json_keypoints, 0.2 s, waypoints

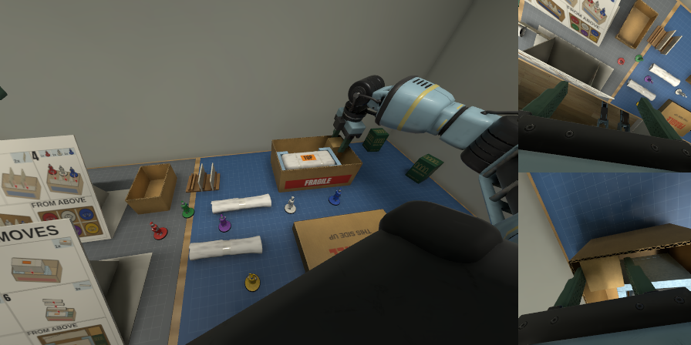R 540 -548 106, 14 -5 -99, -94 31 -15, 59. L 517 223 427, 0 0 -100, 0 -100 0, 110. Base. Head -26 46. Camera 180 -35 505, 63 -30 -72, -44 -90 0
{"right": {"points": [522.9, -542.0, 225.1, 576.7, -560.3, 112.2, 502.3, -535.3, 100.5]}, "left": {"points": [517.2, 222.7, 546.6, 517.4, 157.7, 426.6, 517.4, 287.7, 426.6]}, "base": [0.0, 0.0, 0.000], "head": [-0.451, 0.800]}

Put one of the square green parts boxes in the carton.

{"right": {"points": [521.9, -541.4, 235.1, 579.6, -561.0, 122.8, 497.6, -533.6, 109.9]}, "left": {"points": [517.2, 222.9, 546.6, 517.5, 157.8, 426.6, 517.5, 287.8, 426.6]}, "base": [-0.1, 0.1, 0.000]}
